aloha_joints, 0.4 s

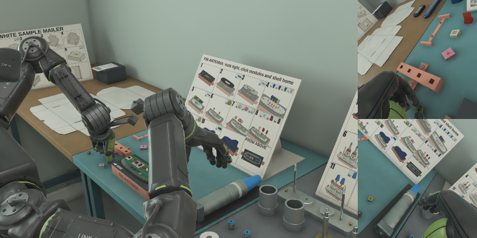R joints 109 72 -73 121 -90 88 -139, 410 -274 152, 0 1 -100, 98 18 1, 96, tips 15 -12 123, 21 106 124, 4 106 125, -13 107 122, -28 104 102. L joints 129 24 -126 123 92 -89 148, 400 166 3, 0 0 -100, -49 -87 0, 3, tips 17 -32 107, 18 -57 109, 6 -43 75, -10 -40 66, -21 -39 59. Torso joints 229. Base. Camera -93 -928 641, 53 75 -40, 80 -59 -6
[2.252, 0.415, -2.197, 2.155, 1.601, -1.548, 2.591, 0.03, 0.017, -0.032, 0.107, 0.018, -0.057, 0.109, 0.006, -0.043, 0.075, -0.010, -0.040, 0.066, -0.021, -0.039, 0.059, 1.901, 1.252, -1.268, 2.116, -1.577, 1.539, -2.432, 1.00, 0.015, -0.012, 0.123, 0.021, 0.106, 0.124, 0.004, 0.106, 0.125, -0.013, 0.107, 0.122, -0.028, 0.104, 0.102, 0.229, 0.000, 0.000, 0.000]

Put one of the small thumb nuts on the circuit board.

[2.261, 0.419, -2.192, 2.153, 1.610, -1.553, 2.581, 0.00, 0.018, -0.038, 0.105, 0.020, -0.051, 0.106, 0.006, -0.044, 0.070, -0.010, -0.040, 0.062, -0.020, -0.039, 0.056, 1.901, 1.252, -1.268, 2.117, -1.577, 1.539, -2.432, 1.00, 0.015, -0.012, 0.123, 0.021, 0.106, 0.124, 0.004, 0.106, 0.125, -0.013, 0.107, 0.122, -0.028, 0.104, 0.102, 0.229, 0.000, 0.000, 0.000]
